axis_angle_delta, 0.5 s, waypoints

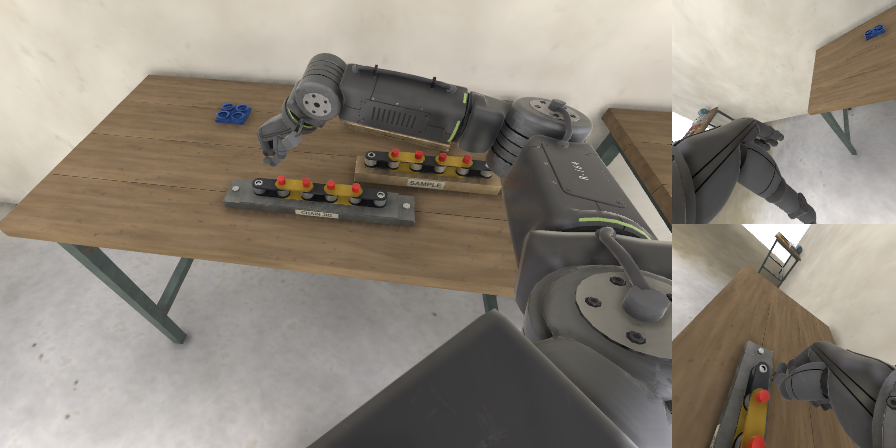R 579 -210 107, 1 0 -100, 89 45 1, 0, tips 29 55 86, 17 36 54, 4 34 54, -8 32 50, -18 31 48. L 476 401 302, 0 0 -100, -100 0 0, 81, tips 13 10 103, 18 -89 104, 3 -90 105, -11 -90 102, -24 -88 86. Base. Head -33 51. Camera 117 -40 521, 52 -34 -78, -54 -84 0

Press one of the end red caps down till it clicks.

right position: -0.5 0.7 -3.1; rotation: 0.26 -0.72 -0.65 19.0; thumb: 0.0 0.0 0.0; index: 0.0 0.0 0.0; middle: 0.0 0.0 0.0; ring: 0.0 0.0 0.0; little: 0.0 0.0 -0.1
left position: 0.0 0.0 0.0; rotation: 0.35 -0.94 0.00 0.1
base: 0.0 0.0 0.0
